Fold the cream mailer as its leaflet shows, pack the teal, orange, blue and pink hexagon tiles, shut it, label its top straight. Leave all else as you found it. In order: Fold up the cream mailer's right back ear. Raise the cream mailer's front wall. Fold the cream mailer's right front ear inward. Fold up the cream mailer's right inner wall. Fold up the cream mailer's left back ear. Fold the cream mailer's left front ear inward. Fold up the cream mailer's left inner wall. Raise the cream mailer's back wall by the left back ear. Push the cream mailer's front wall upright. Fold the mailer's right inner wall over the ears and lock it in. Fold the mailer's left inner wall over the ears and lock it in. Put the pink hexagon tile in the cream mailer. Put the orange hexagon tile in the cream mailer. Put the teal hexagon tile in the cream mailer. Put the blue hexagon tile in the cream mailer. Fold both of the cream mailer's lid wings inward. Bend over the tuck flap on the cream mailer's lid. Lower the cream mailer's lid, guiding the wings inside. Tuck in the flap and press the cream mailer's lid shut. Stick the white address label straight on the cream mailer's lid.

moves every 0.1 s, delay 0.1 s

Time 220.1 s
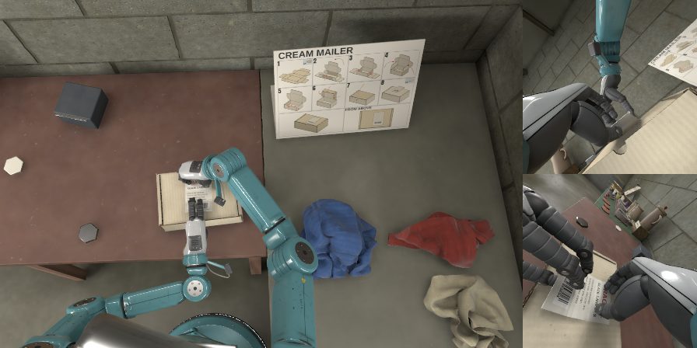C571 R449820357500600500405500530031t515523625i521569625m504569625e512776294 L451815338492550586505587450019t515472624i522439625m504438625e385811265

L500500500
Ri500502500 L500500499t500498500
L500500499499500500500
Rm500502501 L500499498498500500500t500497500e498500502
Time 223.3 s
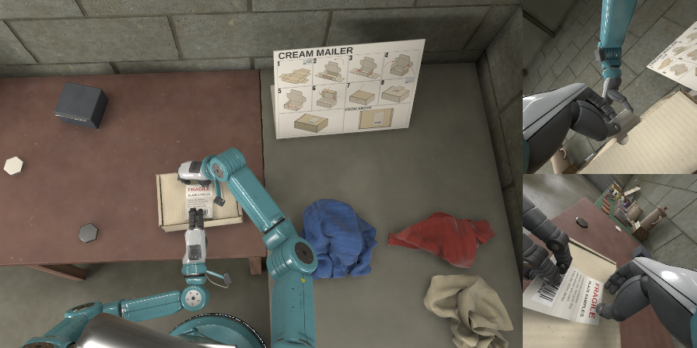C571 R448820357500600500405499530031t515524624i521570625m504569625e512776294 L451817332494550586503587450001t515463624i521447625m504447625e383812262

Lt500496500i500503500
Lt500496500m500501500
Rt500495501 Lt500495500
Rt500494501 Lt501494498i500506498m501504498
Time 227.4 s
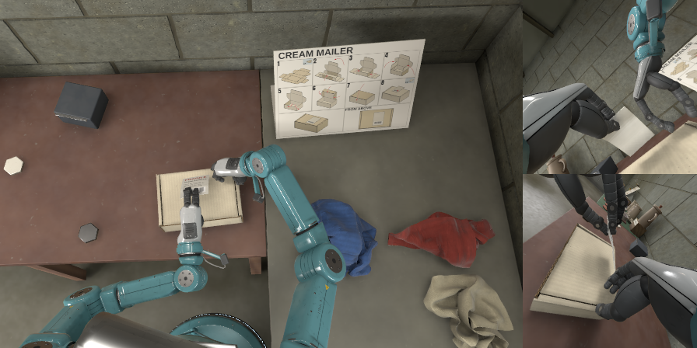C571 R474813359500600500404500529032t515523624i521570626m504571626e528774292 L450798343494550586503587450000t515460624i520450625m503451625e384808271

R500495502 L499499508t503485494
L499500507i500511495
L500500506i498510496
L500500504
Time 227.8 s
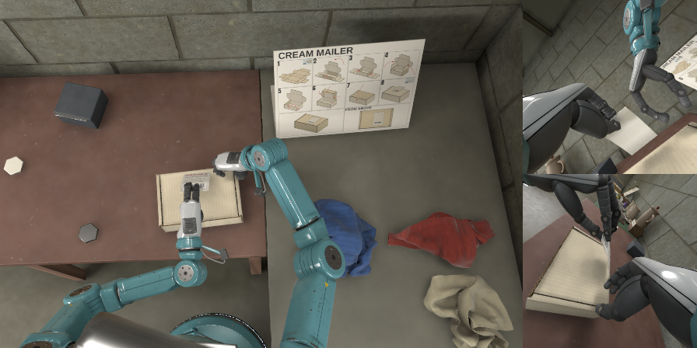C571 R474811360500600500404500529032t515523624i521570626m504570625e528773293 L450798346494550586503586450000t517460624i522450625m504450625e384808272

L500500503t501486495
hold
hold
Li499510496
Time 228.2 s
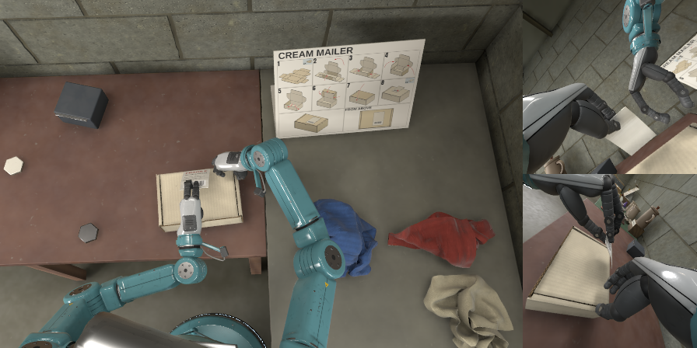C571 R474811360500600500404500529032t515523624i521570626m504570625e527773293 L450798347494550586503586450000t516460624i521450626m504450625e384807273

hold
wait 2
L500500499
hold
hold
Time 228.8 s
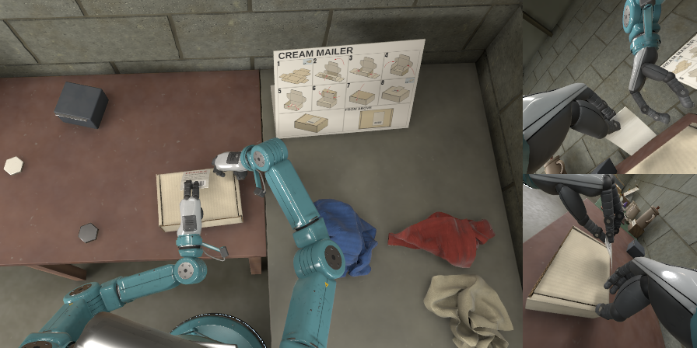C571 R474811360500600500404500529032t515523624i521570626m504570625e528773293 L450798347494550586503586450000t516460624i521450626m504450625e384808273

hold
L500505498500498500500
L501510497500497500500
L501512497
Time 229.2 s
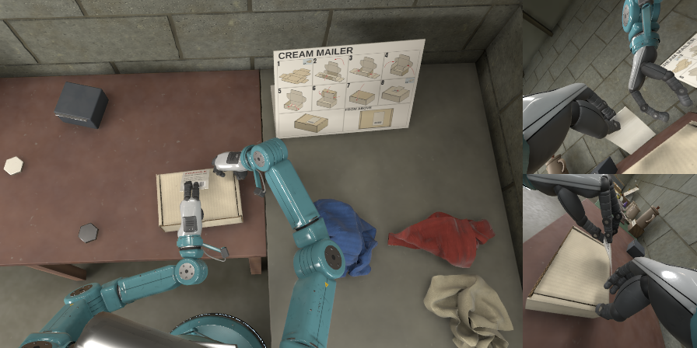C571 R474811360500600500404500529032t515523624i521570626m504570625e527773293 L450800346492550586504586450000t516460624i521450626m504450625e385808272

L500512498
L499510499
L500507499
L501507496
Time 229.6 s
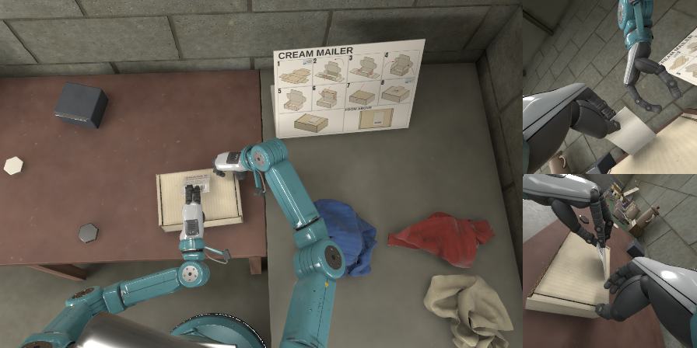C571 R474811360500600500404500529032t515523624i521570626m504570625e527773293 L450804346492550586505587450000t516460624i521450626m504450625e385809270

R499500500e502497501 L501509492
R491500499 L501513490
R483500498 L501516490
R479500497 L501517491e500502495
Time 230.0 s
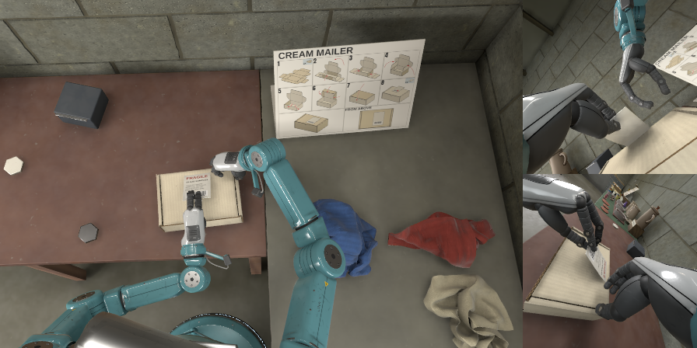C571 R471811360500600500404500529032t515523624i521570626m504570625e527772293 L451809343492550586504587450000t516460624i521450626m504450625e385810268

R479500496 L501517492e500502496
R479500496 L501515494e500502497
R481500497 L500511496
R487500498 L500506498
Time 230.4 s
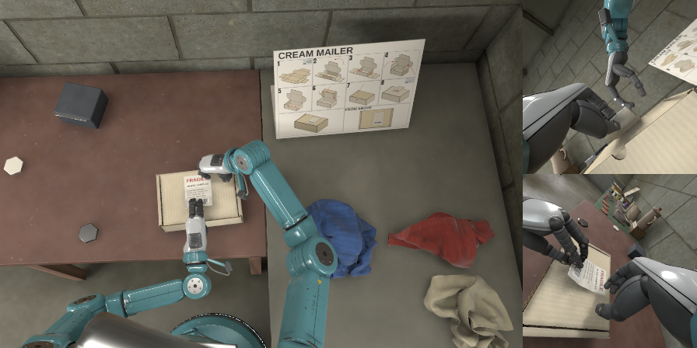C571 R461811358500600500404500529032t515523624i521570626m504570625e522773294 L451816339492550586505587450000t516460624i521450626m504450625e385811266

hold
hold
hold
R489504498
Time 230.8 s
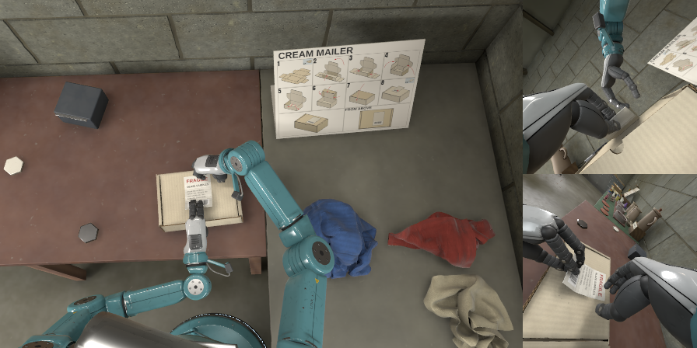C571 R460811358500600500404500529032t515523624i521570626m504570625e521773294 L451816339492550586505587450000t516460624i521450626m504450625e385811266

R478509496
R473512495
R475511496
R484511497 Lt500486495m500504498
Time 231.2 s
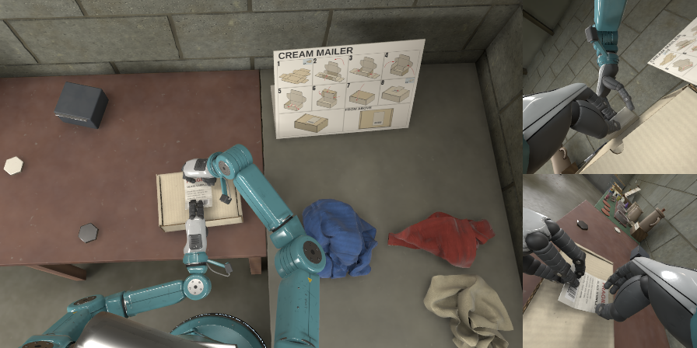C571 R451815356500600500404500529032t515523624i521570626m504570625e517774295 L451816339492550586505586450000t516460624i521450626m504450625e385811266

R494512499 Lt500489496i499507497m500503499
R500512500 L500499500t500496499i500502499m500501500
R500510500 L500499501t500501500i500499500m500499500
R500509500 L500499501t500501500i500499500
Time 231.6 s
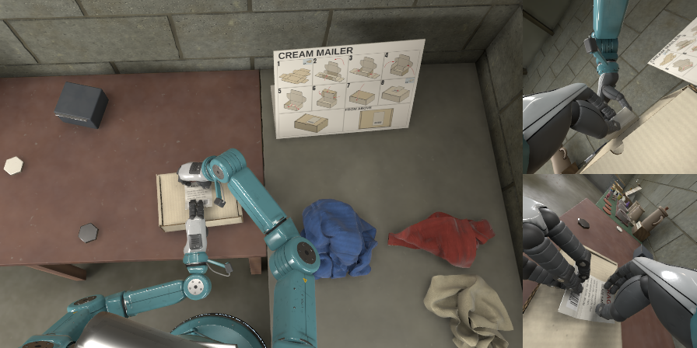C571 R449819356500600500404500529032t515523624i521570626m504570625e513776294 L451816339492550586505586450000t516462624i521449626m504449626e385811266

R501510499t500501500 L500498501t500502499i500498500m500498499
R501511499 L500498501t500501499i500497500m500497499
Rt500502500 L500498501t500504499i500493500m500492500
L500497501t500508499i500488500m500489500
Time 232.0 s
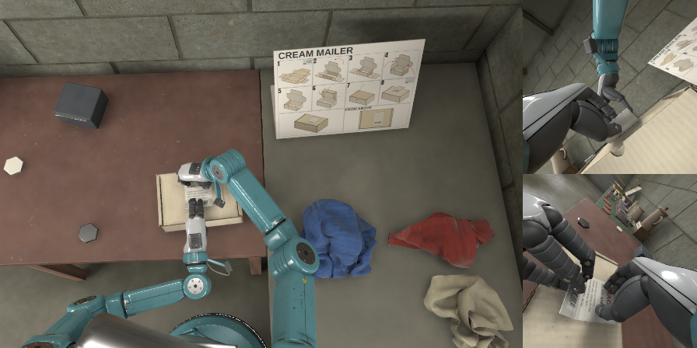C571 R448820356500600500404500529033t515522624i521570625m504570625e513776294 L451816340492550586505586450005t516466625i521447625m504447625e385811266

Rt500503500 Lt499508499i500490500
L500498501
Rt500504500m500501501 L500498501t499502500m500498501
Lt499500500
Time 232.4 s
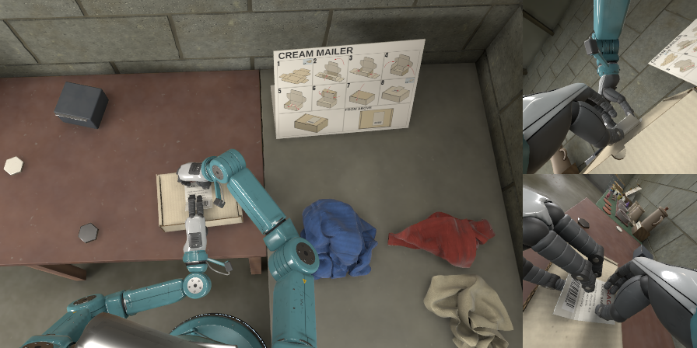C571 R448820356500600500404500529033t515522624i521569625m504569625e513776294 L451815340492550586505587450025t515476624i521436625m504437625e385811266

Ri500501500 Lt499498500
Rt500505500
Lt499497500
Rm501502501 Lt500497500
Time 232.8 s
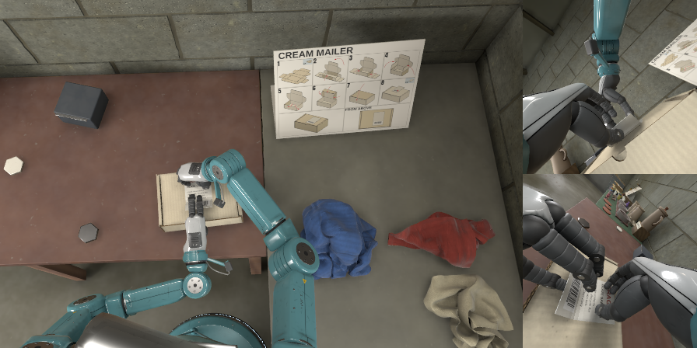C571 R448820356500600501404500529032t515522625i521570625m504570625e513776294 L451815340492550586505587450025t515476624i521436625m504436626e385811266

Rt500505500 Lt500496500
hold
Rt499505499
Rt499505499
